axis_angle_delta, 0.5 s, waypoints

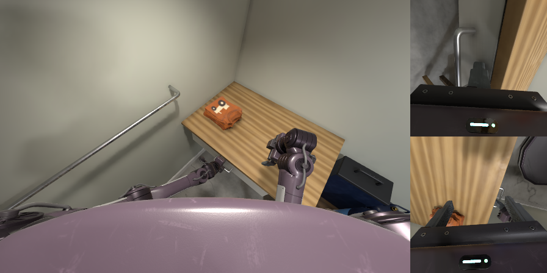R 386 -289 671, 26 0 -97, -85 47 -23, 100. L 454 -117 393, 53 -49 -70, 51 -47 72, 0. Base. Head 0 58. Camera 122 0 1235, 53 0 -85, 0 -100 0

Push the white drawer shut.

right position: 0.0 0.0 0.0
left position: 0.3 -0.5 0.0; rotation: -0.57 -0.15 -0.81 0.4; gripper: 0.0
base: 0.0 0.0 0.0
